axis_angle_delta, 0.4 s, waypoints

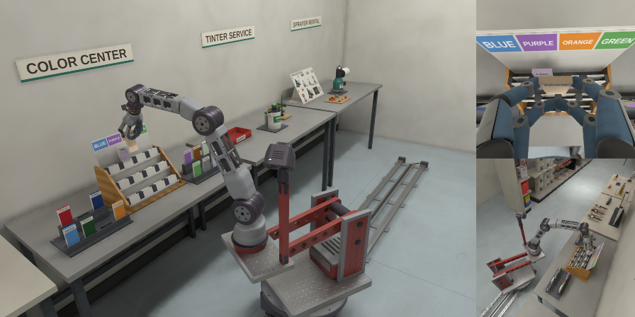R 706 -509 323, 20 -40 -89, -89 -45 0, 43, tips 19 -29 146, 18 30 146, -18 5 140, -18 -5 140. Base. Camera 873 1214 903, -36 -84 -41, -91 42 -6

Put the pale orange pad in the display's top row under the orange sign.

position: -2.6 -5.3 -2.7; rotation: 0.88 0.47 0.00 1.1; gripper: 2.8; thumb: 0.0 3.6 -1.6; index: 0.1 -4.9 -2.5; middle: 0.0 -2.2 -1.3; ring: 0.0 2.2 -1.3
base: 0.0 0.0 0.0
